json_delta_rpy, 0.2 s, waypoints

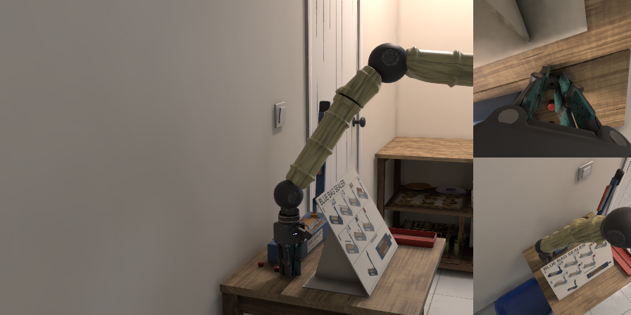R 836 -482 20, 0 -1 -100, 97 25 0, 21. Base. Camera 1432 1053 691, -27 -94 -19, -96 28 -3

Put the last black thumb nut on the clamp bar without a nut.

{"arm": {"position": {"x": -0.2, "y": 0.5, "z": 0.4}, "rotation": {"roll": 0.2, "pitch": 0.1, "yaw": 0.0}, "grip": 0.14}}
